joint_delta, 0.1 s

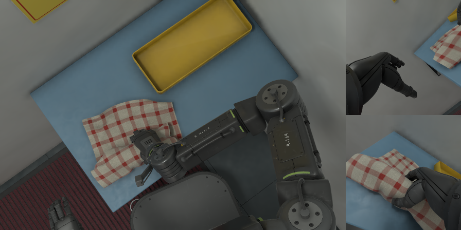R joints 52 25 -105 112 13 -69 103, 347 24 29, -15 19 -97, 98 14 -13, 48, tips 16 9 104, 17 71 105, 3 69 105, -10 65 102, -24 65 92. L joints -36 65 -43 136 -62 -67 104, 268 253 91, 45 8 -89, -89 -8 -46, 74, tips 13 5 105, 18 -80 107, 3 -83 105, -11 -83 102, -23 -82 89. Torso joints 872. Base. Camera 257 -40 1296, 12 -4 -99, -40 -92 -1

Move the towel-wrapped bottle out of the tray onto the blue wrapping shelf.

R508500499497517507499485t501544485i500474495m501487497r500495499l500498500 L500501500501500499500501t500500500i500497499m500500500r500501500l500500500
